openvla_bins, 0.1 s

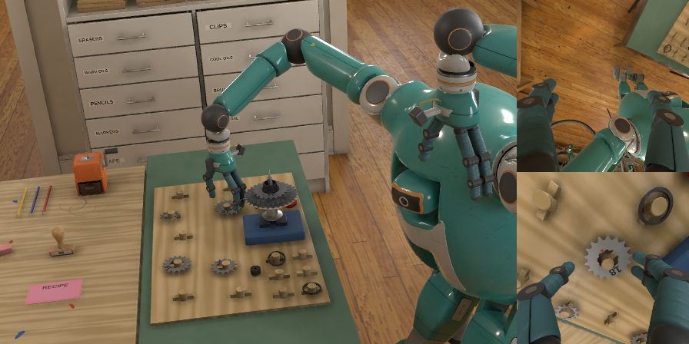R -89 70 2107, 9 88 46, 72 26 -64, 83, tips 0 -50 146, 12 50 147, -12 50 147. L 314 -2 1277, 7 88 47, -42 -40 81, 126, tips 0 75 145, 12 -74 147, -12 -74 147. Base. Camera 1092, -7 -88 -47

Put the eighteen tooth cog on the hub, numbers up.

129 128 127 127 117 122 163 128 129 128 128 128 128 128 128 128 128 128 128 128 128 128 255 128 128 128 128 128 128 128 128 128 128 128 128
